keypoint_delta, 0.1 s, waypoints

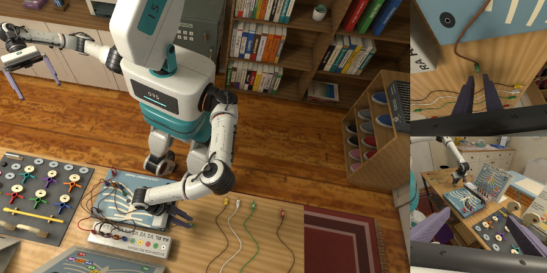R -630 793 711, 50 44 -75, -83 0 -56, 128. L -45 1096 279, 59 80 -11, 18 0 98, 20. Base. Camera 1145, 2 84 53, 100 -2 0

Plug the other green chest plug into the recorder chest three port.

R501500499 L500513501501500498501500499 B500500500
